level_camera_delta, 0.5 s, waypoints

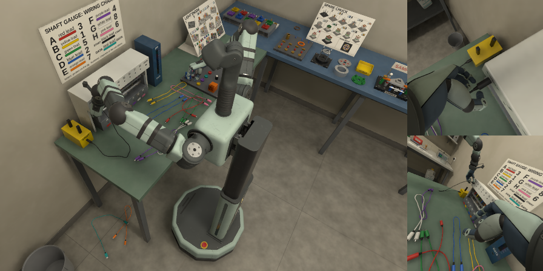R 18 1004 1189, -25 91 -33, -92 -33 -21, 14, tips 13 21 105, 13 58 105, 6 36 62, -8 34 55. L -448 1033 953, -4 68 73, 39 -66 64, 14, tips 14 -21 90, 14 -58 91, 5 -36 62, -8 -34 55. Base. Camera 2106, 7 79 62, 100 -8 0

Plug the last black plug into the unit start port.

R500500500500500500501t500500500i500501500m500500499r500500500 L506500499505494508501t500500500i500499500m500500500r500500499 B500500500
